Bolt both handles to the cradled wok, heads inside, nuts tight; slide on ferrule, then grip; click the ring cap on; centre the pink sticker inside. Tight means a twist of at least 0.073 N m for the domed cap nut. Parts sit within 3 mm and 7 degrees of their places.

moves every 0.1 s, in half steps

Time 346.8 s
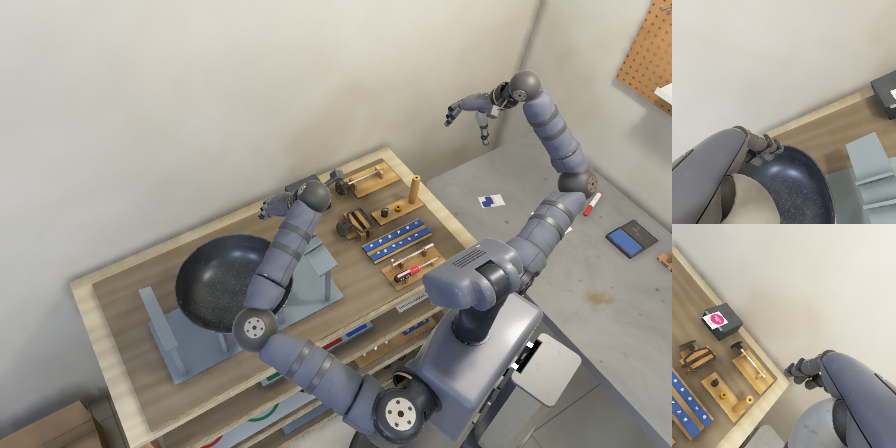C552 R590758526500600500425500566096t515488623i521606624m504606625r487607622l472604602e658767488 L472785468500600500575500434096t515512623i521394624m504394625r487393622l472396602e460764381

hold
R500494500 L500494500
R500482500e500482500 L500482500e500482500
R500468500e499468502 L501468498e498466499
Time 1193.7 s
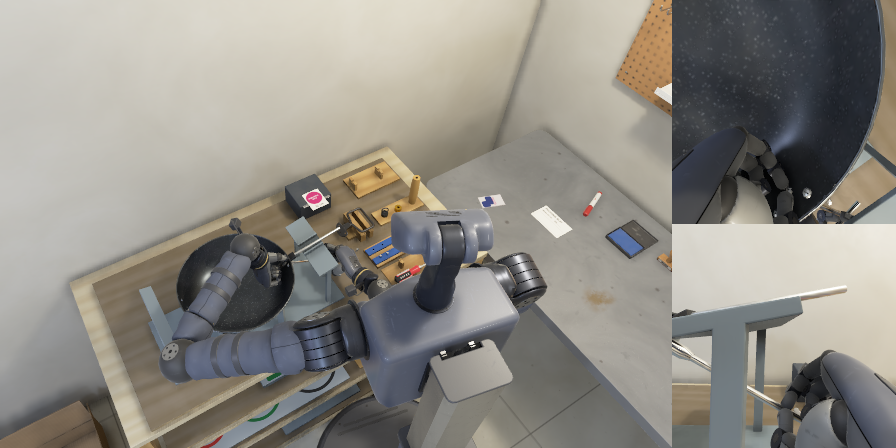C552 R492852485424556531489441580000t518542605i519556607m507545563r489543556l478542551e610842432 L467833468573552544548415521000t517465606i519447607m507457570r490460562l479460556e417793377

Lm500500497r500500497l500500498
hold
Lm500500497r500499497l500500498
hold
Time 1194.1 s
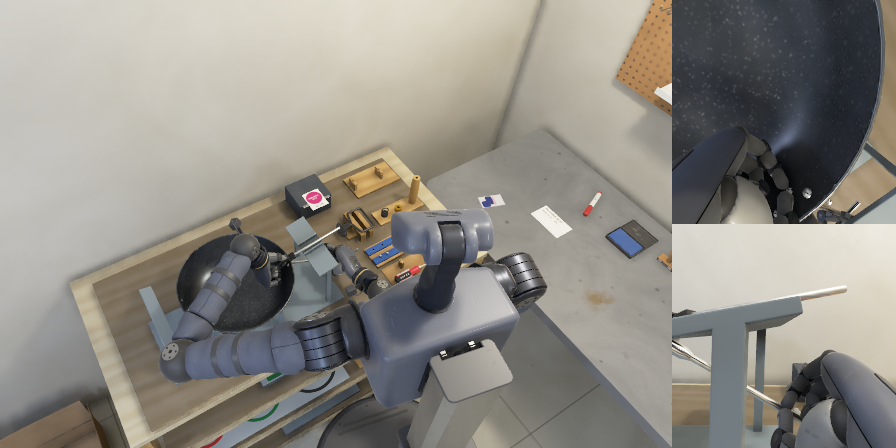C552 R492852485424556531489441580000t518542605i519556607m507545563r489543556l478542551e610842432 L467833468573552544548415521000t517465606i519447607m507457567r491460559l479460553e417793377

Lm500500497l500499498
Lt501494497m500499498r499499499
Lt501493496i501505498m500499498
Lt501492496r499499499l500499499
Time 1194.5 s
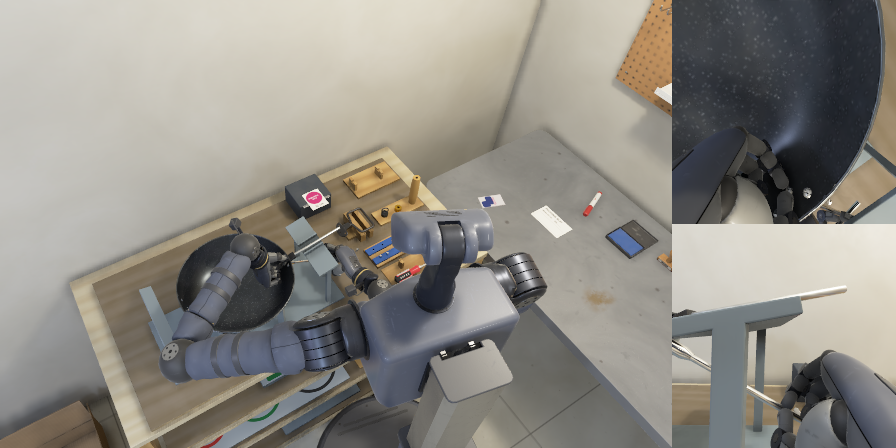C552 R492852485424556531489441580000t518542605i519556607m507545563r489543556l478542551e610842432 L467833468573552544548415521000t518465606i520447607m507456564r490459557l479459552e417793377

Lm500499499r500499499
hold
hold
R501498503486492492500
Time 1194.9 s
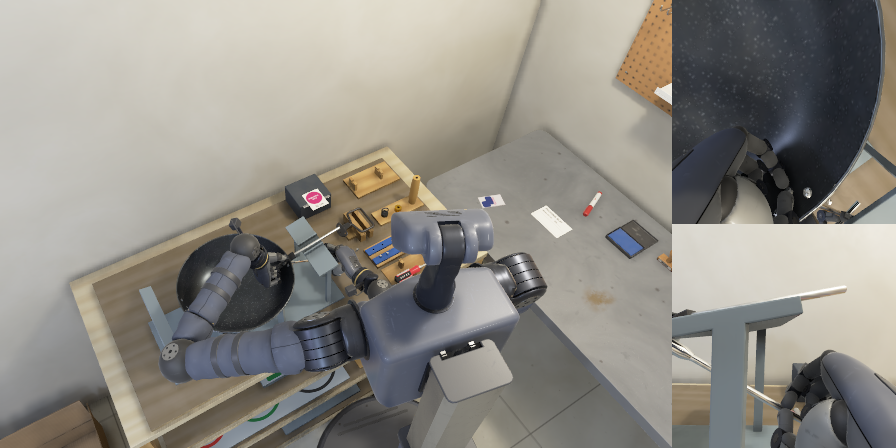C552 R492852485424557530488442581000t518542605i519556607m507545563r489543556l478542551e610842432 L467833468573552544548415521000t518465607i520447607m507455563r490458556l478458551e417793377

R501496503472484483500e522468582
R501498503465478480500
R501500503460474477500 Lt500496499i500503499r500499500
R500500500455472473500 Lt500495499i500504499
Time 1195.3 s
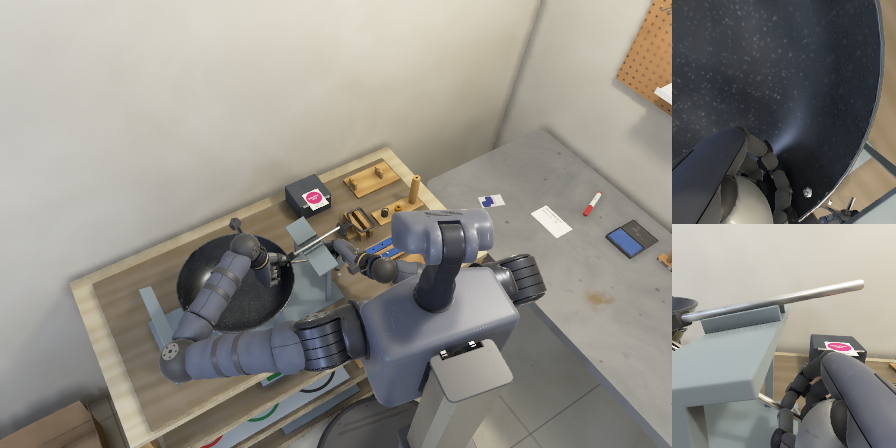C552 R492852485431573500467469589000t518542605i519556607m507545563r489543556l478542551e614833452 L467833468573552544548415521000t518461605i520450606m507455563r490458556l478458551e417793377

R499498502453470472500e498410622
R499498502451470472500 Lt501494498i501505498
R501498503451472472500
R502498505453472472500e469426565
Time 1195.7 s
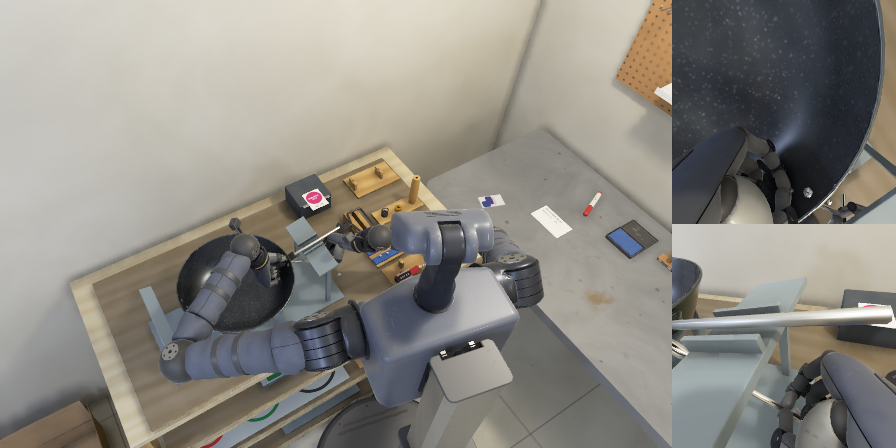C552 R493852483452578461446508584000t518542605i519556607m507545563r489543556l478542551e611814475 L467833468573552544548415521000t518460605i521450607m507455563r490457556l478458551e417793377

R500498504465478480500
Lt501494497i500505497
hold
R500498500
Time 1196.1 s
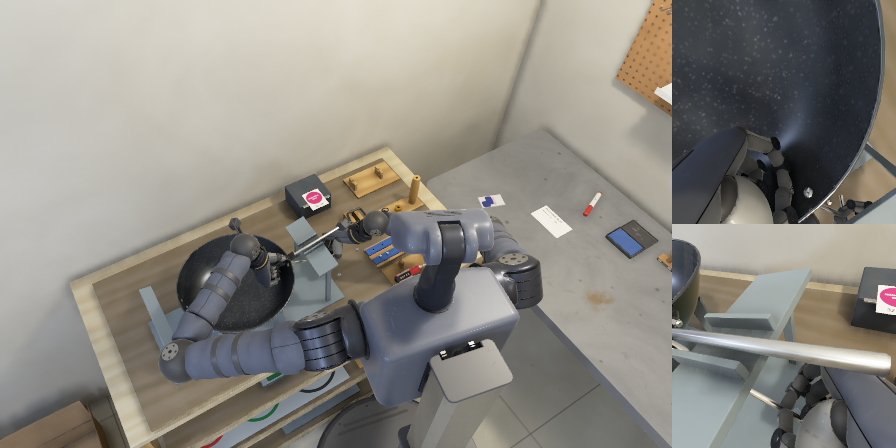C552 R493852483460576449441521578000t518542605i519556607m507545563r489543556l478542551e608809479 L467833468573552544548415521000t518460605i523450607m507455563r490457556l478458551e417793377

R500498500 Li498505497
hold
L500500500
hold
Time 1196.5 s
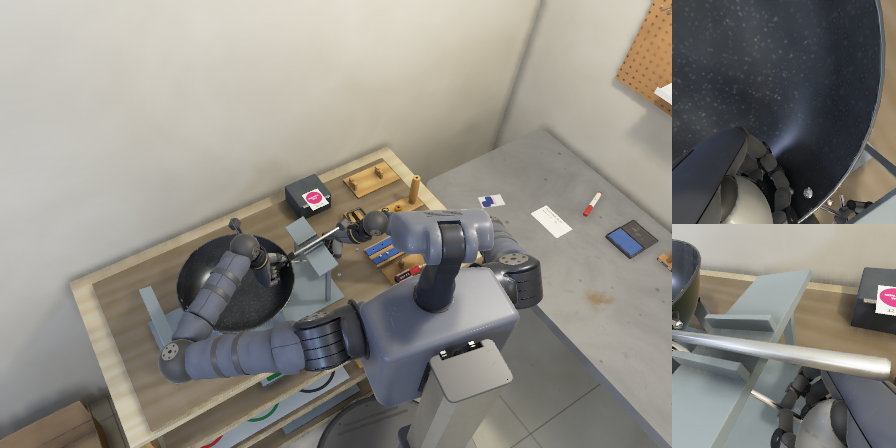C552 R493852483460576449441521578000t518542605i519556607m507545563r489543556l478542551e608809479 L467833468573552544548415521000t517460605i519450607m507455563r490457556l478458551e417793377

hold
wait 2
R500500500
R498500499501498498500 Lt501496498i501504498m500499499r499499499l500500499
Lt500499500i500501500m499500500r499500500l501500500
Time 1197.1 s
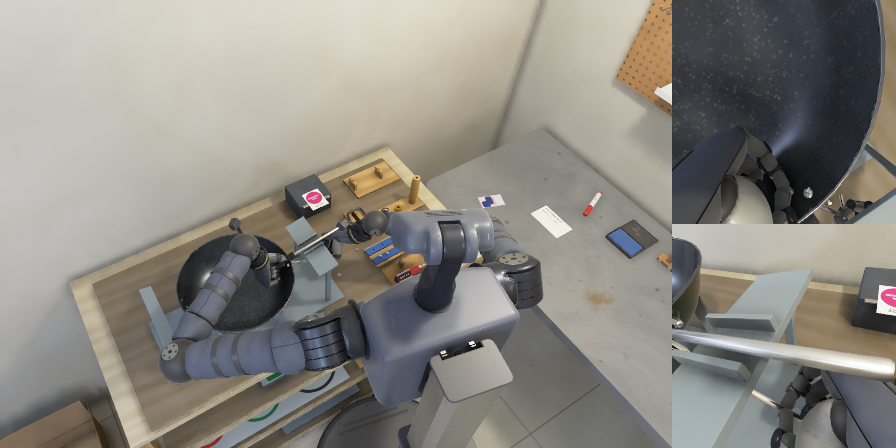C552 R493852483461576449440521577000t518542605i519556607m507545563r489543556l478542551e607808479 L467833468573552544548415521000t517460605i520450607m507454562r490457556l478458550e417793377

R500500500 Lt501500500m500501502r500501502l501501502
L502500501i500501500m500501504r500501503l501501503
Lt501498499m500501504r500501503l500501503
Lt501496498i501503498m500500502l500500502
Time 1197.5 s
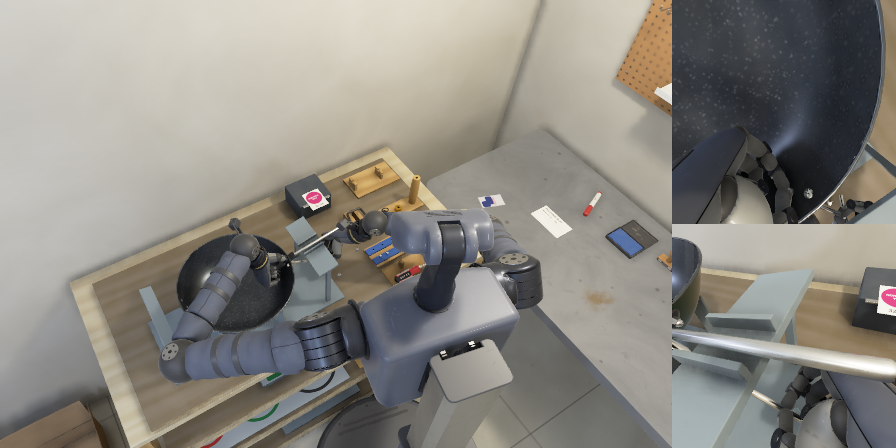C552 R493852483461576449440521577000t518542605i519556607m507545563r489543556l478542551e607808479 L467833468573552544548415521000t517461605i520450607m506456566r490458559l478459554e417793377

Lt501498499i500500499m500500502r500500502
L501500503t500503500i499494500m500500505r500500502l500500503
Lt500507501i498489501m500500506r500503504l501502505
L500498500t500507502m500500503r500502504
Lt500506502m500500502
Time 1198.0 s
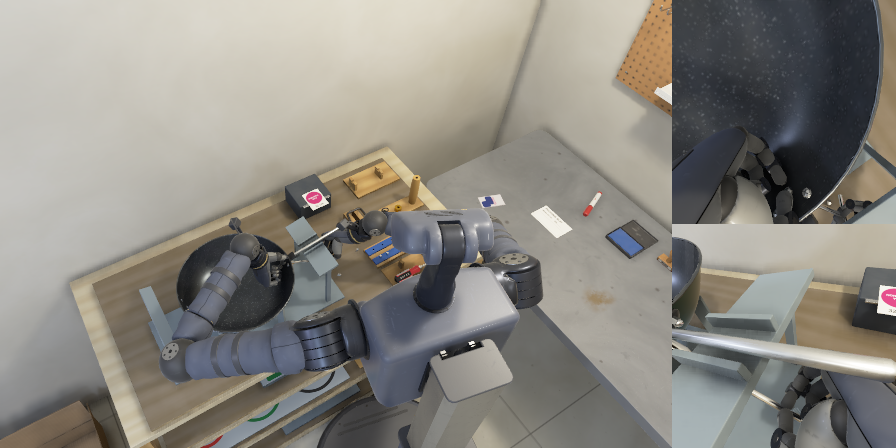C552 R493852483461576449440521577000t518542605i519556607m507545563r489543556l478542551e607808479 L467833468573552544548415521003t517466606i518440607m507456572r490460563l479461558e417793377

Lm500500502r500500502l500500501
Lt500501500
Lr500499502
Lt500499500
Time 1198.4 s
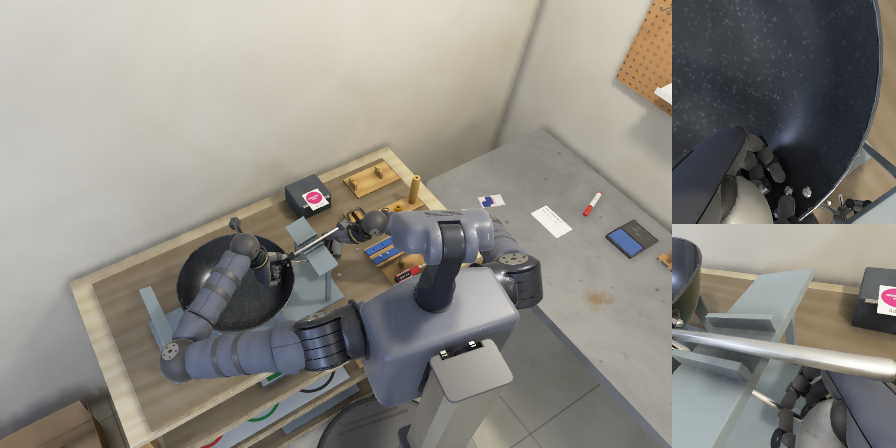C552 R493852483461576449440521577000t518542605i519556607m507545563r489543556l478542551e607808479 L467833468573552544548415521006t517468607i518438608m507456574r490460566l479461559e417793377

R500500500496498498500
R499502502478488486500e470504499
R498502504457474474500e435500504
R497500501448468470500
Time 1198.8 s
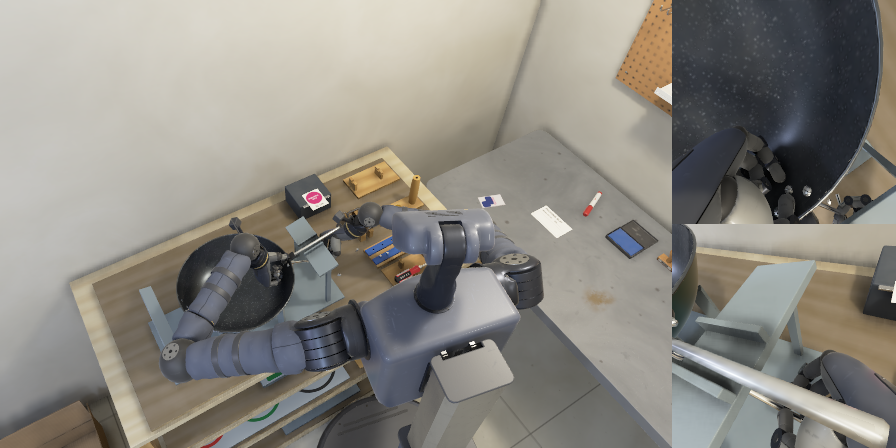C552 R494852483473570433437539567000t518542605i519556607m507545563r489543556l478542551e601809480 L467833468573552544548415521005t518468607i518438608m507456574r490459566l479461559e417793377

R497498503453470472500
R497498501459472475500
R498498499461474476500
R500498500471482482500
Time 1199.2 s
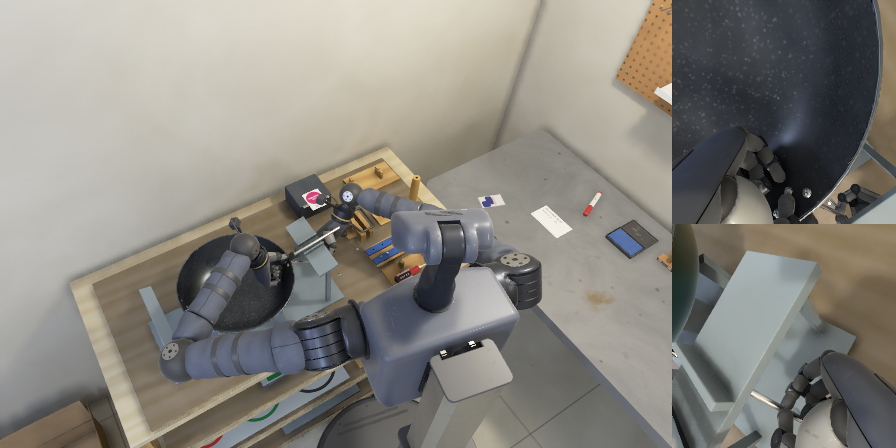C552 R494851482502546411436569534000t518542605i519556607m507545563r489543556l478542551e580803480 L467833468573552544548415521005t518468607i518438608m507456574r490459567l479461559e417793377

R500500500
hold
hold
L503498499478486490500i500501500
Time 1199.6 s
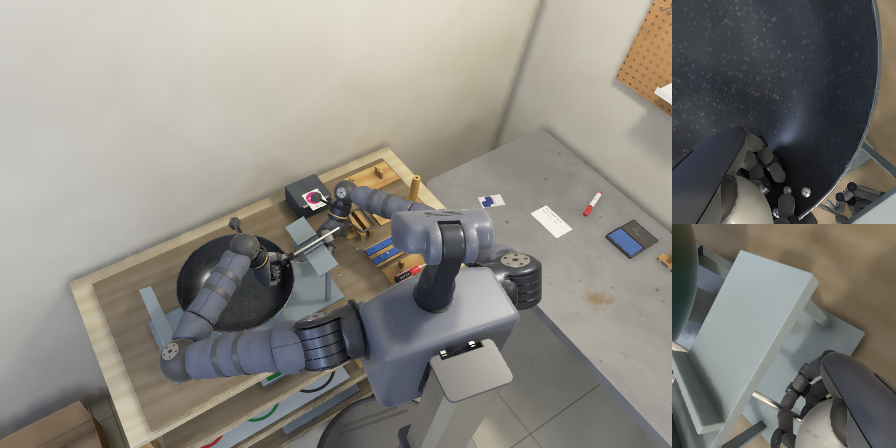C552 R494851482506540409437573528000t518542605i519556607m507545563r489543556l478542551e575802479 L467833468573552544548415521005t518467607i518438608m507456574r490459567l479461559e417793377

R500500500504502502500 L501500498461476480500t500498499i500503499m500500499r500500498l500500499
R499500502516510509500 L499500502472484485500t501495497i501505497m500500497r500500497l501500497
R502500501531520518500 L500500500489494495500t500499500i500500501m500500501r500501500l501500500
R505498498540524523500 Lt500501501i500498501r500500501l500500501
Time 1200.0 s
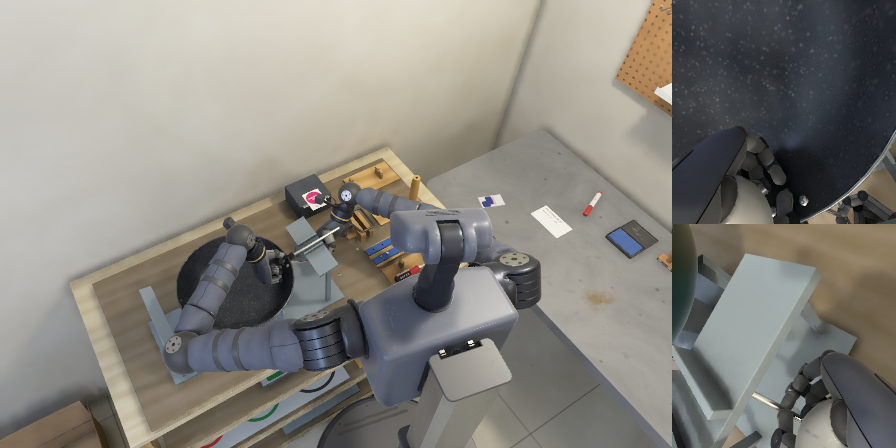C552 R493851483497551414435564541000t518542605i519556607m507545563r489543556l478542551e585805480 L467833468573553542536417542000t518464605i519442606m507456572r490460564l479461558e418794382

R504498495540526523500 L503498497
R502500496541526525500e581510499 Ll500500501
R501500498545528527500
R502500496545528527500
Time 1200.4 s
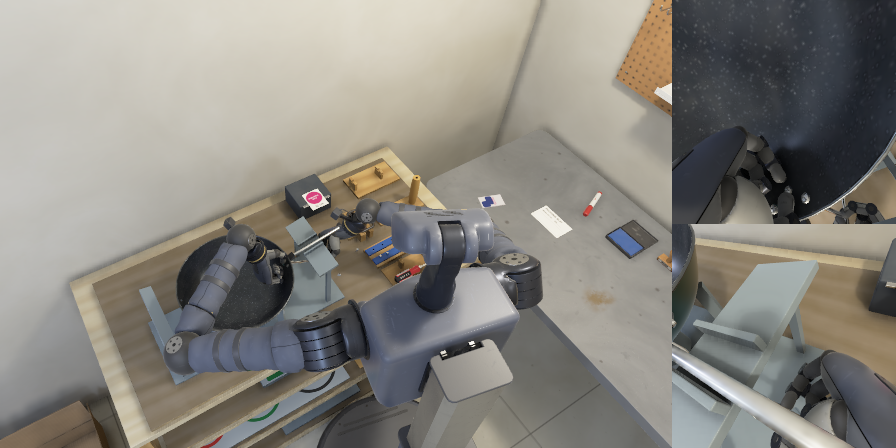C552 R493852483470573438437534570000t518542605i519556607m507545563r489543556l478542551e603808480 L467833468573553542536417542004t518466607i518439608m507456574r490460566l479461560e418794382

R501500494545528527500
R501500494547528528500
R499498497545528527500e532564440 Lt500501500
R501500498545528527500
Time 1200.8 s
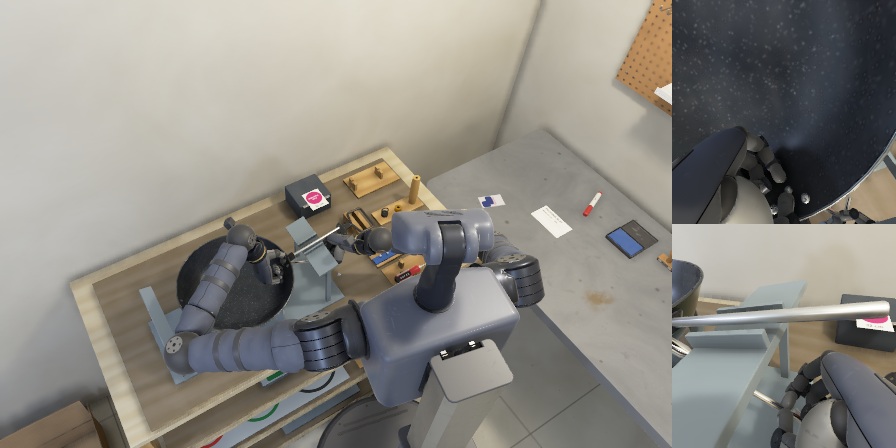C552 R493852483445579473451495587000t518542605i519556607m507545563r489543556l478542551e612818471 L467833468573553542536417542004t518466607i518439608m507456574r490460566l479461560e418794382

R498502499545526527500t505522485i509470468
R500502500539526524500e501576402
R500502500537524521500 L502500501
R500504500537524521500
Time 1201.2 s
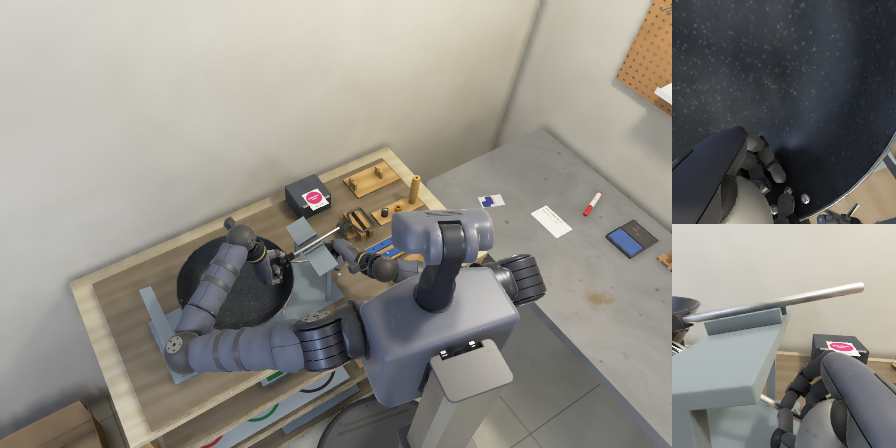C552 R492852484429570507471462588000t518542605i519556607m507545563r489543556l478542551e614834451 L467833468573553542536417542004t518467606i518439608m507456574r490460566l479461560e418794382

R500504500537524521500e478552389 L502502501
R500504500531522518500 L504502502
R500504500519512511500
hold
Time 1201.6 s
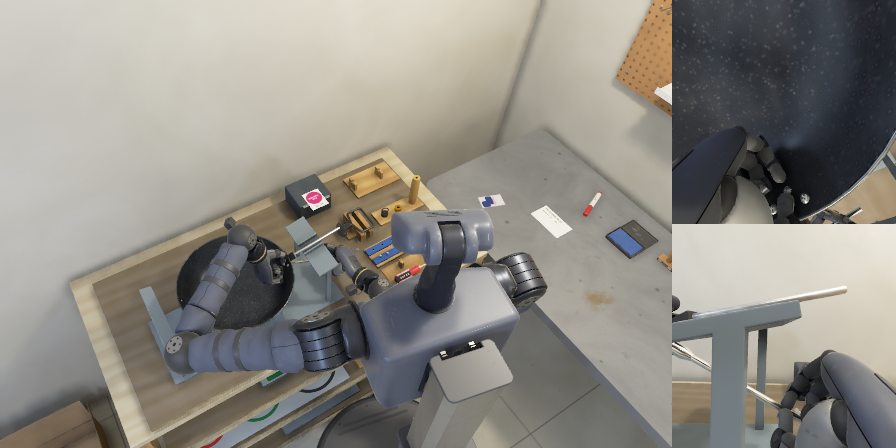C552 R492852485423557530488441580000t518542605i519556607m507545563r489543556l478542551e610842432 L467833468573553543536417542004t518467606i518439608m507456574r490460566l479461560e418795383

hold
Lt500500501
Li499500501
hold
hold
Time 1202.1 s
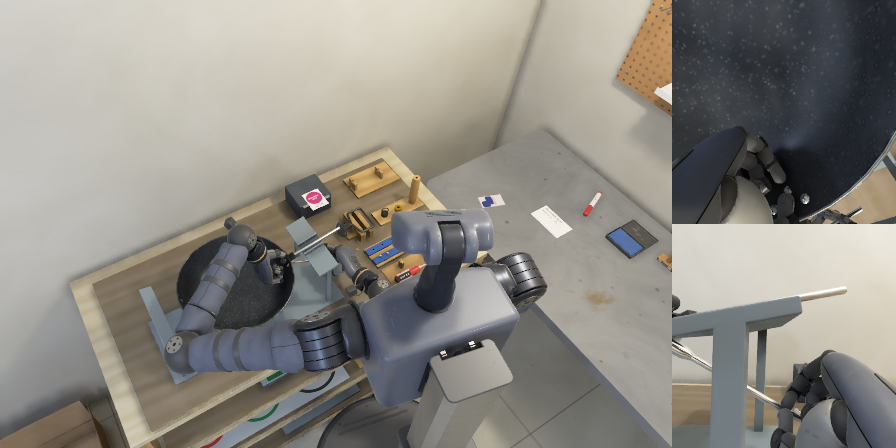C552 R492852485423556531489441580000t518542605i519556607m507545563r489543556l478542551e610842431 L467833468573553543536417542004t517467606i518439608m507456574r490460566l479461560e418795383

L502502501501500498500
hold
hold
Lt500496500i501505500
hold
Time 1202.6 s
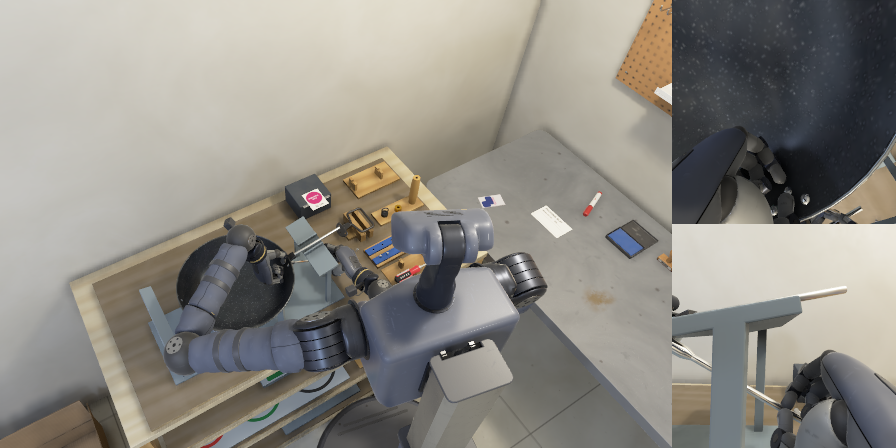C552 R492852485423556531489441580000t518542605i519556607m507545563r489543556l478542551e610842431 L467833468574552543535416542003t518466607i518441608m507456574r490460566l479461560e418795382

Lt500496500i501505500
Lt500502500i500505500
L502502501t500502499i500501499
Lt500499498i500502498m500500498r500500499l500500499
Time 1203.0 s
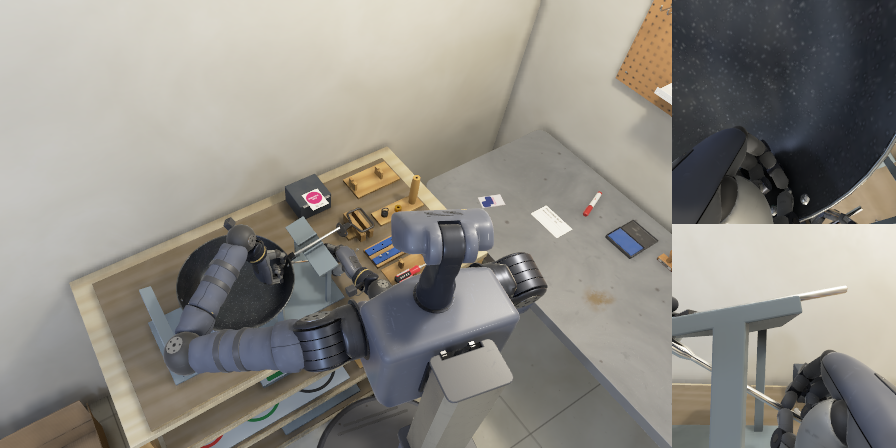C552 R492852485423556531489441580000t518542605i519556607m507545563r489543556l478542551e610842431 L467833468574552543535416542000t517466606i519446608m507456574r490460566l479461560e418795382

Lt501496498i501502498m500500497r500500497l501500497
Lm500500497
Lt501495499i501504499m500500497r500500497l501499497
Lm500500497r500500497l501500497
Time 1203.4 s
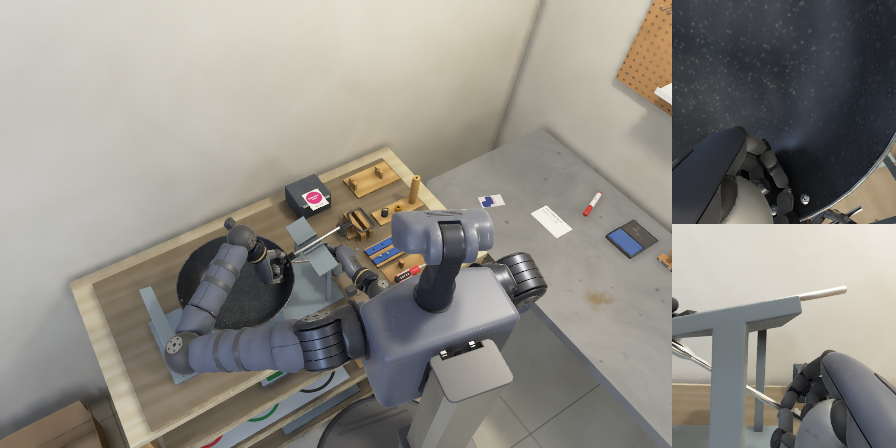C552 R492852485423556531489441580000t518542605i519556607m507545563r489543556l478542551e610842431 L467833468574552543535416542000t518465606i519446607m507456571r490460563l479461556e418795382

Lm500500497l500500498
Li500504498m500500497r500500497l500500498
hold
Lt500494497i500506497m500500497r500499497l500499498
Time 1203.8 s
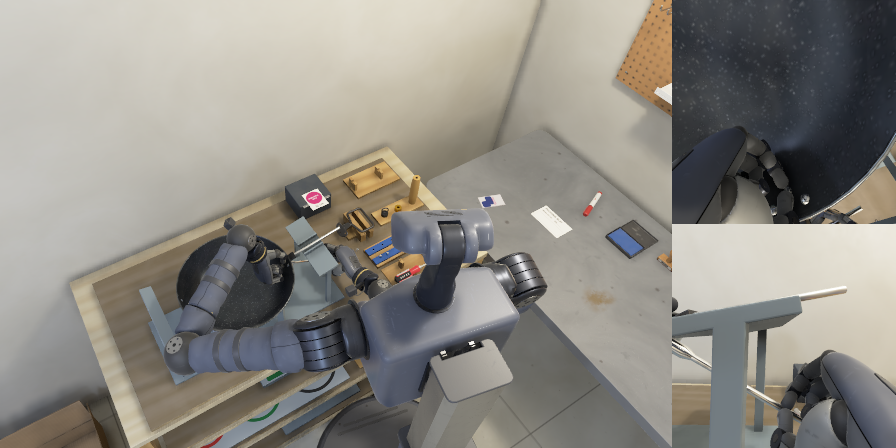C552 R492852485423556531489441580000t518542605i519556607m507545563r489543556l478542551e610842431 L467833468574552543535416542000t518465606i519446608m507456567r490460560l479461554e418795382

Lt501492496i502507496m500500497l500499498
Lm500500497r500499498
Li502508495m500499498r500499498l500499499
Lm500499498l500499499
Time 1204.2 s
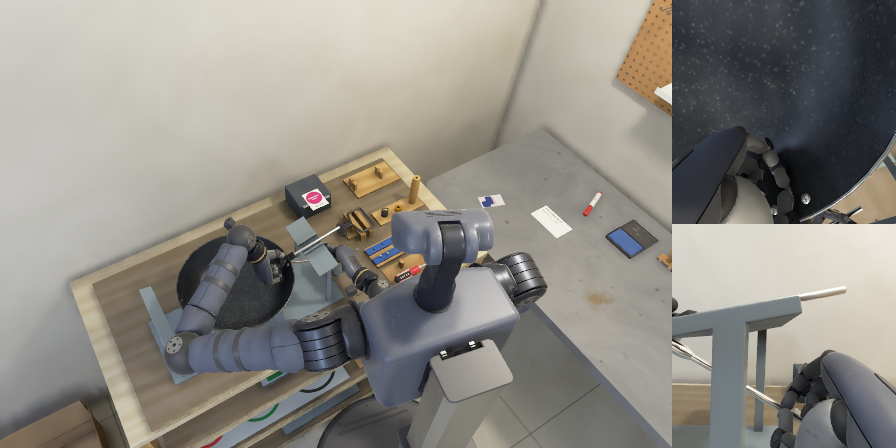C552 R492852485423556531489441580000t518542605i519556607m507545563r489543556l478542551e610842431 L467833468574552543535416542000t518465606i521446608m507456564r490459557l478459552e418795382

Lr499499499
Lr499499499
R500500500496498498500
R499498502484492491500
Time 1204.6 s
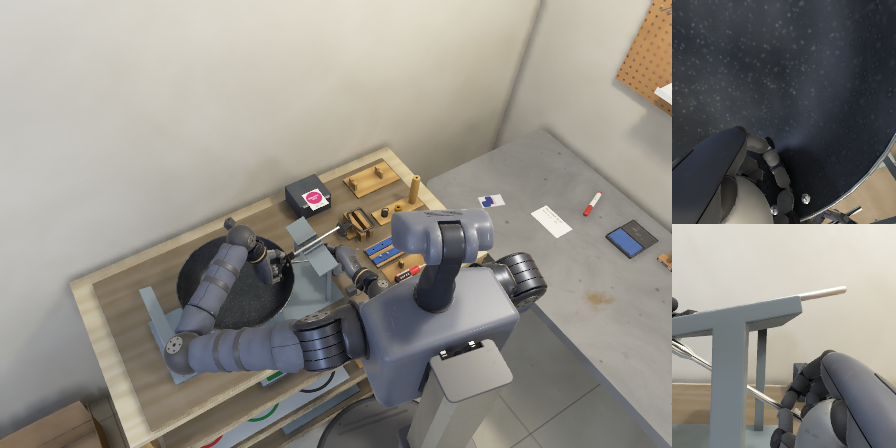C552 R492852485423557530488442580000t518542605i519556607m507545563r489543556l478542551e610842432 L467833468574552543535416542000t518465606i521446608m507455562r490458556l478459551e418795382

R499496502472484483500e520468588
R499498502466478478500
R499498502461474476500
R500498500469480482500
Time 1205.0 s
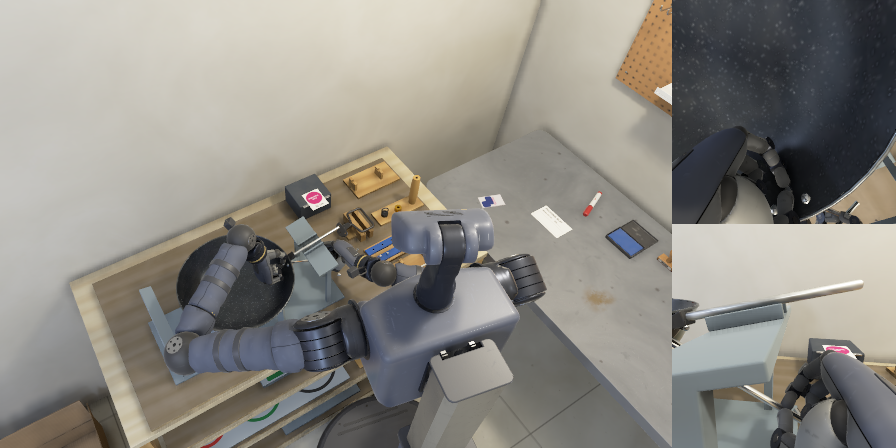C552 R492852485430572504469465588000t518542605i519556607m507545563r489543556l478542551e613833453 L467833468574552543535416542000t518465606i521446608m507455562r490458556l478459551e418795382

R501498498484490491500
hold
hold
R500500500496498498500
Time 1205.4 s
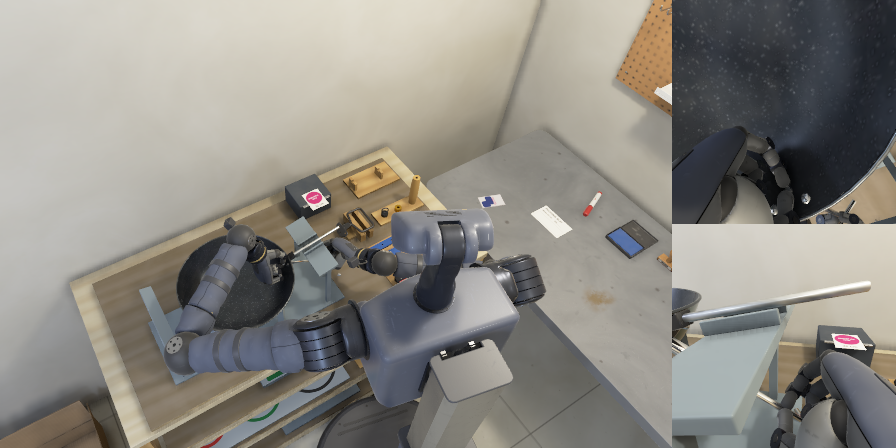C552 R492852484433574496464472589000t518542605i519556607m507545563r489543556l478542551e614830458 L467833468574552543535416542000t518465606i521446608m507455562r490458556l478459551e418795382

R497500501483488490500
R497500503468480479500e491430584
R498496504462476476500
R501496503466478478500
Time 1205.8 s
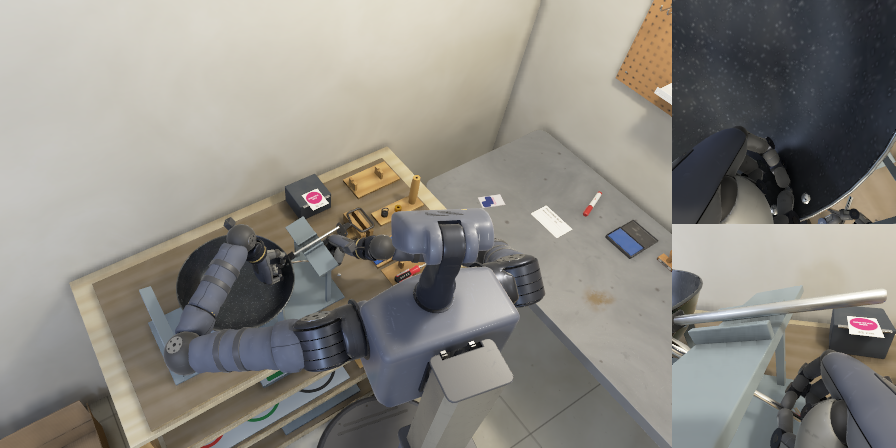C552 R492853484444578473451495587000t518542605i519556607m507545563r489543556l478542551e612818471 L467833468574552543535416542000t518465606i521446608m507455562r490458556l478459551e418795382

R500496500480486486500
R500498500492496494500
hold
hold
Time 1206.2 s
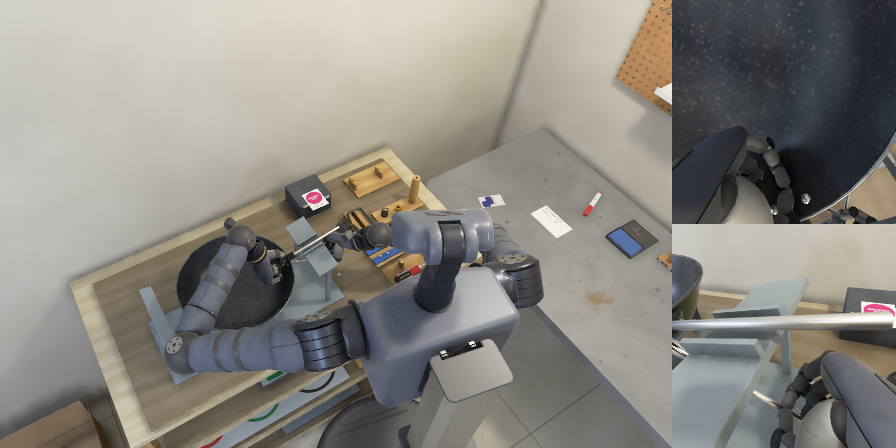C552 R493852484451579463446506584000t518542605i519556607m507545563r489543556l478542551e611813476 L467833468574552543535416542000t518465606i521446608m507455562r490458556l478459551e418795382

R500500500486492492500 L502502501517512510500
R500500500474484484500 L502502501537522521500
R498498504469480482500 L502502501543526526500
R499500502471480482500 L502502501539526524500
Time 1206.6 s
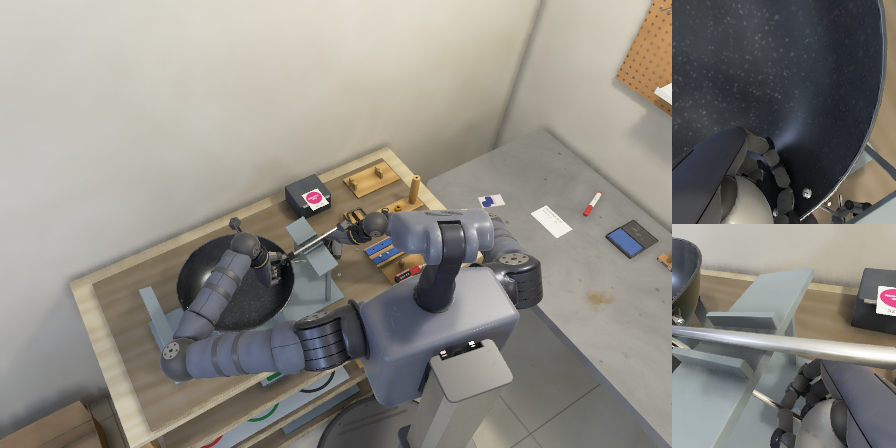C552 R493852483462576447440524576000t518542605i519556607m507545563r489543556l478542551e607806481 L467833468573552544550415519000t518465606i521446608m507455562r490458556l478459551e417793377

R500498500481488489500 L502500501524516515500
hold
R500498500 L504500502502502501500
hold
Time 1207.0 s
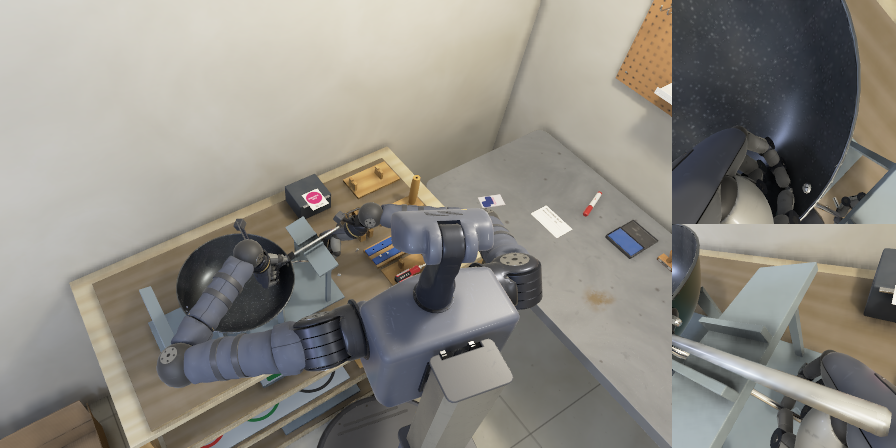C552 R493852483469572439437533571000t518542605i519556607m507545563r489543556l478542551e604804482 L467834468572553545556417506000t518465606i521446608m507455562r490458556l478459551e417792374

hold
L502498501t501494498i500507496
L500498500t500498499i499502499
Lt500501500i500499500
L501498498t500503500i500498500
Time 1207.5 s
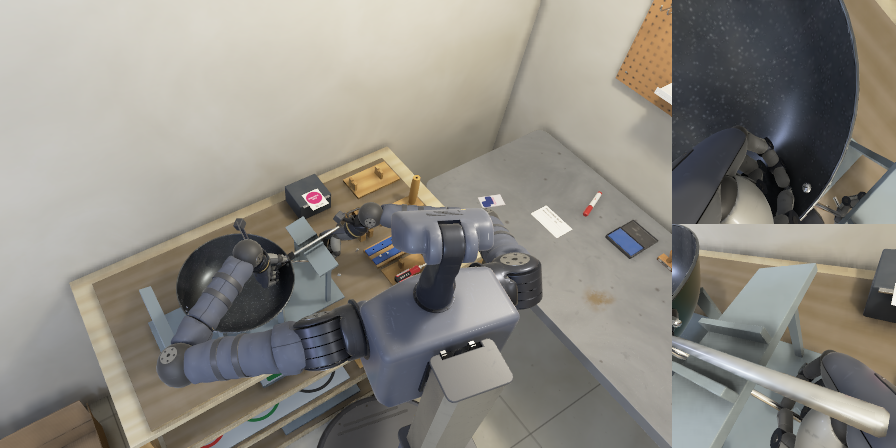C552 R493852483469572439437533571000t518542605i519556607m507545563r489543556l478542551e604804482 L467833468573552544556417506000t518465606i521445608m507455562r490458556l478459551e417792374

Lt500504500i500496500
L498500499t500504500i500496500
Lt500503500i500496500
Lt500502500
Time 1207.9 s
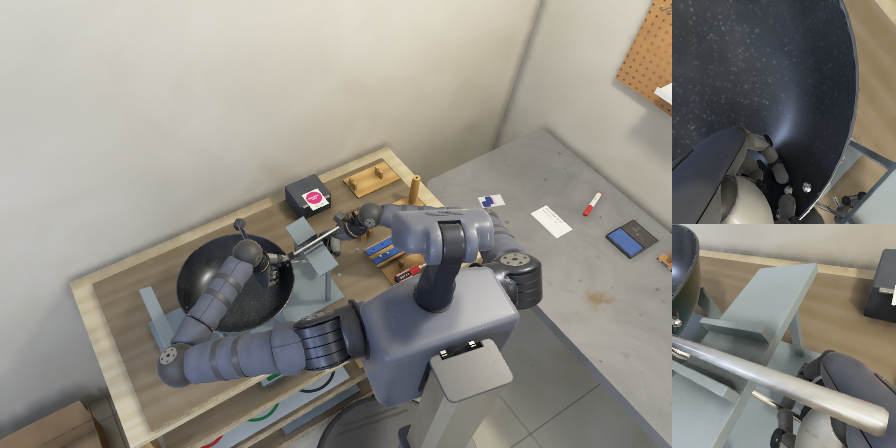C552 R493852483469572439437533571000t518542605i519556607m507545563r489543556l478542551e604804482 L467833468573552544556417506006t518469606i521441608m507455562r490458556l478459551e417792374

R500500500497498497500 Lt500499500
R501502503476486485500
R498502504455472473500 Li501500500
R497500503451470472500 Li500498500m500501502r500501502l500501501
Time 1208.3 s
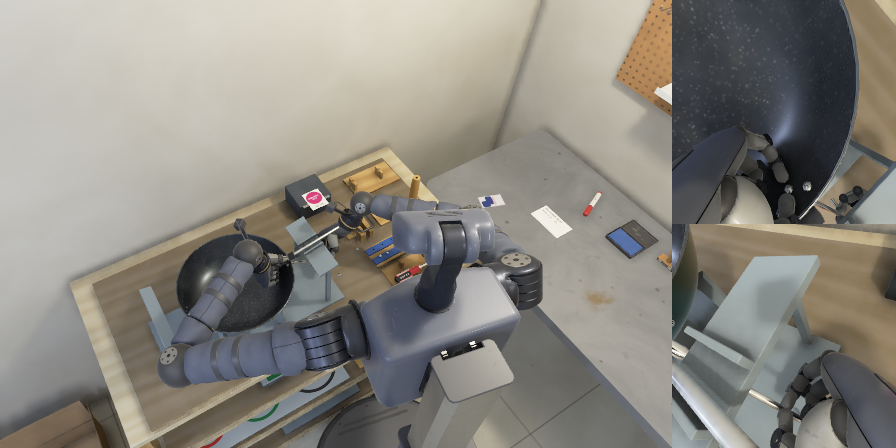C552 R494852483487560421435555552000t518542605i519556607m507545563r489543556l478542551e595802483 L467833468573553545556417506005t518468606i521440608m507455562r490458556l478459551e417792374

R496500500457472474500 Li499498500m500501505r500502503l501502502
R497498501462476476500 Ll501502502
R500496500476484485500 Li499498500r500500502l500500502
R501498498492494494500 Li499499500l500500501
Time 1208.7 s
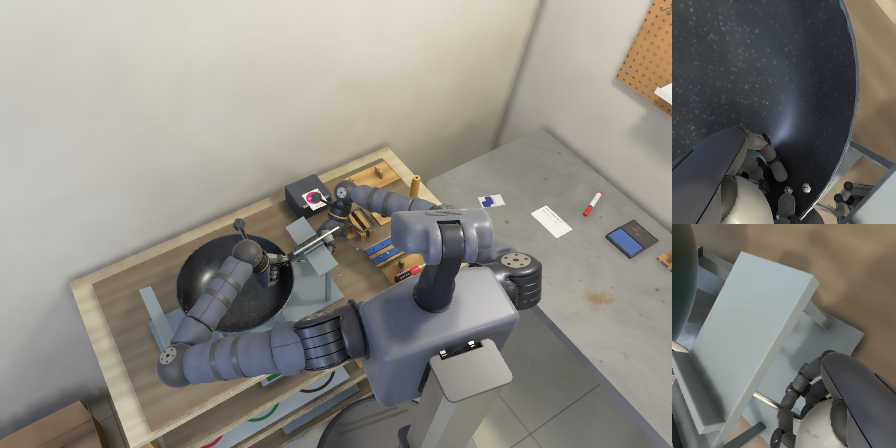C552 R494851482506541409437573528000t518542605i519556607m507545563r489543556l478542551e576799481 L466833468573552545556417506006t518468606i520438608m507456567r490459559l478460554e417792374

Lr500500501l500500501
Lr500500501
L503500499498498499500t499499500i498501500m499501507r500501507l501501506
L503500499479486488500t500498499i499502499r500500506l501500505
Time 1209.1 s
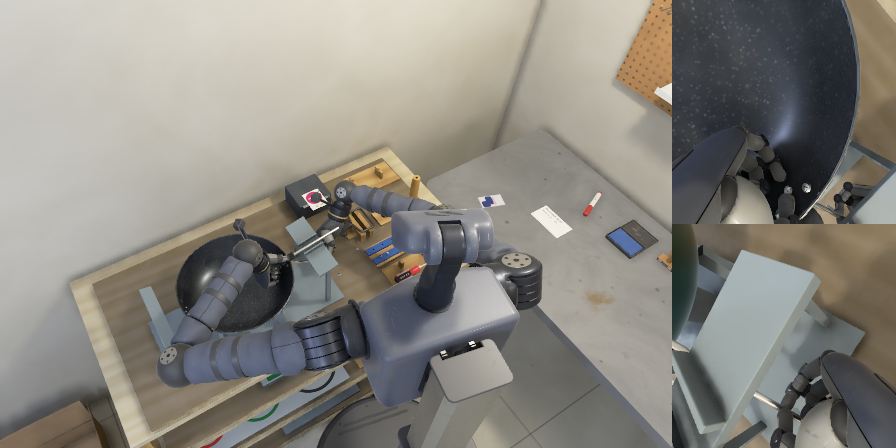C552 R494851482506541409438573528000t518542605i519556607m507545563r489543556l478542551e576799481 L467833468572553545555417509004t518467606i518438608m506457571r490460564l479461557e417792374

R499502502502502501500 L502498501457472474500t500495498i500505498m500500502r500500502l501500502
R501502503514510508500 L501496503453472472500t500492497i501507497m500500497r500500497l501500497
R504500502532518517500 L502498501462478478500r500500497l501500497
R505498498538524522500 L503498499466480483500t499504502i499497502m500500502r500500502l500500502
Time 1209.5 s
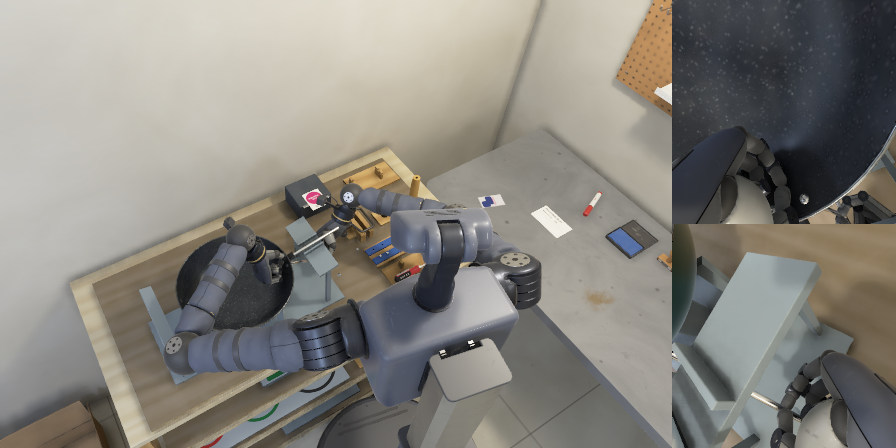C552 R494851483494554416435562545000t518542605i519556607m507545563r489543556l478542551e585801483 L467833468574553542534417545000t518460603i519445605m506457570r490460562l479461556e418795382

R503496497526516516500 L503498499479488488500m500499503r500500502
Lm500499503r500500502
R496500500 Lm500500502r500500501
R497500501 L497502501500500500500
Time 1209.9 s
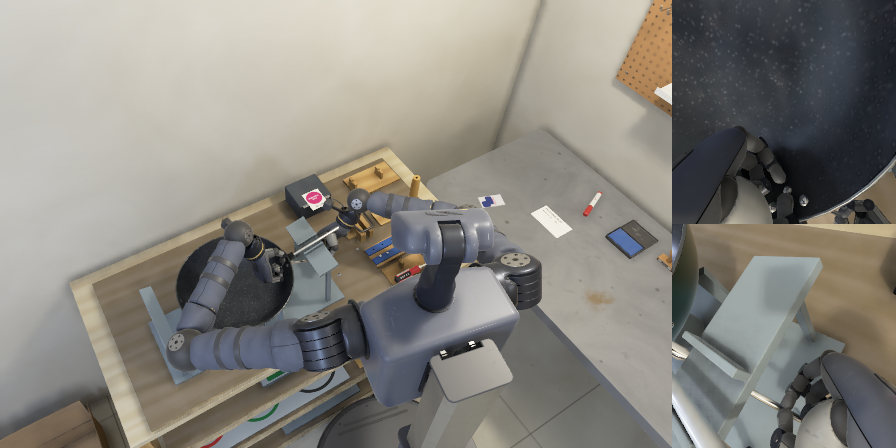C552 R493852483487560421435555552000t518542605i519556607m507545563r489543556l478542551e593802483 L467833468574553541529419551003t517466606i518440608m506457574r490460565l479461559e419796384

R502498501516510507500 L500500500495496498500m500500501r500500501
R504498500538524522500 L503500499488492492500
R505498498549530528500 L504502500488492492500
R504496495547528528500e564514489 L502502501493496497500
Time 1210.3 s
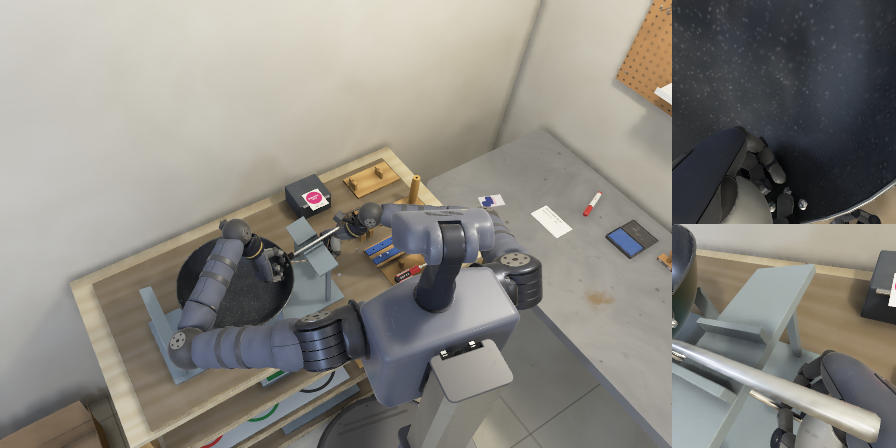C552 R493852484465575444439527574000t518542605i519556607m507545563r489543556l478542551e604803483 L467833468574553541523422558003t517467606i518440607m506457574r490460566l479461559e419796386

R502498496543526526500
R500500496541526525500
R498500495543526526500e528594423 L502500501
R499500497545528527500 Li500499501
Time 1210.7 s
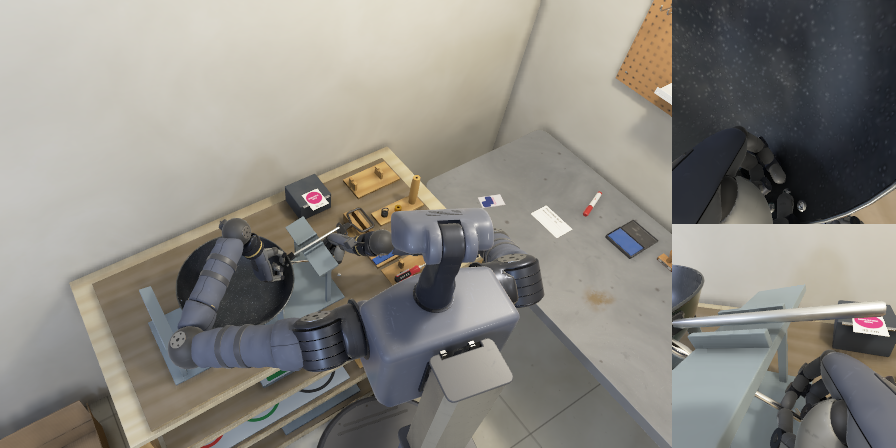C552 R493852484443579477452491587000t518542605i519556607m507545563r489543556l478542551e612815473 L467833468574553541523422558003t517467606i518440607m506457574r490460566l479461559e420796386

R500502500545530527500
R498502499547530528500
R498504499543528526500
R497504497538524524500
